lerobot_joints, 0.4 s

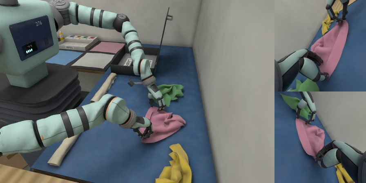R joints 53 43 -53 87 63 -59 39, 578 -133 34, 3 2 -100, 87 50 4, 0, tips 13 36 102, 17 48 104, 3 46 104. L joints 82 37 -97 76 60 -33 64, 598 63 16, 4 -3 -100, -87 50 -5, 33, tips 12 -17 104, 18 -62 105, 4 -63 105. Torso joints 256. Base. Camera 662 -528 527, -21 79 -58, 97 25 0
{"right_j1.pos": 52.9, "right_j2.pos": 42.8, "right_j3.pos": -52.8, "right_j4.pos": 87.2, "right_j5.pos": 63.3, "right_j6.pos": -58.9, "right_j7.pos": 39.0, "right_grip.pos": 0, "right_thumb_x.pos": 13.4, "right_thumb_y.pos": 36.5, "right_thumb_z.pos": 102.5, "right_index_x.pos": 17.2, "right_index_y.pos": 47.7, "right_index_z.pos": 103.9, "right_middle_x.pos": 3.0, "right_middle_y.pos": 46.3, "right_middle_z.pos": 104.1, "left_j1.pos": 81.7, "left_j2.pos": 36.7, "left_j3.pos": -97.4, "left_j4.pos": 76.1, "left_j5.pos": 59.8, "left_j6.pos": -33.4, "left_j7.pos": 64.0, "left_grip.pos": 41, "left_thumb_x.pos": 12.1, "left_thumb_y.pos": -16.5, "left_thumb_z.pos": 104.4, "left_index_x.pos": 17.9, "left_index_y.pos": -62.2, "left_index_z.pos": 105.2, "left_middle_x.pos": 3.6, "left_middle_y.pos": -62.5, "left_middle_z.pos": 105.5, "t1.pos": 255.8, "forward.pos": 0.0, "left.pos": 0.0, "turn_left.pos": 0.0}

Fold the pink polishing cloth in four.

{"right_j1.pos": 52.9, "right_j2.pos": 42.8, "right_j3.pos": -52.8, "right_j4.pos": 87.2, "right_j5.pos": 63.3, "right_j6.pos": -58.9, "right_j7.pos": 39.0, "right_grip.pos": 0, "right_thumb_x.pos": 13.6, "right_thumb_y.pos": 43.0, "right_thumb_z.pos": 100.3, "right_index_x.pos": 17.0, "right_index_y.pos": 42.4, "right_index_z.pos": 101.9, "right_middle_x.pos": 3.3, "right_middle_y.pos": 44.8, "right_middle_z.pos": 103.5, "left_j1.pos": 81.2, "left_j2.pos": 36.6, "left_j3.pos": -97.3, "left_j4.pos": 76.0, "left_j5.pos": 59.3, "left_j6.pos": -33.3, "left_j7.pos": 64.1, "left_grip.pos": 41, "left_thumb_x.pos": 12.2, "left_thumb_y.pos": -16.3, "left_thumb_z.pos": 104.5, "left_index_x.pos": 17.8, "left_index_y.pos": -62.3, "left_index_z.pos": 105.2, "left_middle_x.pos": 3.7, "left_middle_y.pos": -62.6, "left_middle_z.pos": 105.4, "t1.pos": 255.8, "forward.pos": -0.1, "left.pos": 0.0, "turn_left.pos": 0.0}
